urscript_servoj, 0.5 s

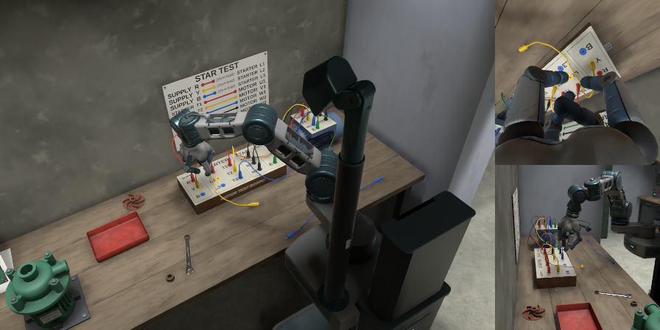R joints 3 -52 40 69 41 68 4, 610 259 947, 16 -18 -97, 98 13 14, 0, tips 0 -35 157, 21 0 158, 0 -24 98, -20 0 158. Torso joints 565. Base. Camera -532 624 2006, 67 -32 -67, -49 -87 -7
servoj([0.0557, -0.9088, 0.7032, 1.1959, 0.7122, 1.1867, 0.0680])
rq_move(255)
set_thumb([0.000, -0.035, 0.157])
set_index([0.021, 0.000, 0.158])
set_middle([0.000, -0.024, 0.098])
set_ring([-0.020, 0.000, 0.158])
set_torso([0.565])
set_base([0.000, 0.000, 0.0000])

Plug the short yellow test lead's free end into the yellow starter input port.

servoj([0.3781, -1.1774, 0.5810, 1.4258, 0.3950, 1.1180, -0.0291])
set_index([0.020, 0.000, 0.158])
set_ring([-0.020, 0.000, 0.157])
set_torso([0.564])
set_base([0.000, 0.000, -0.0001])
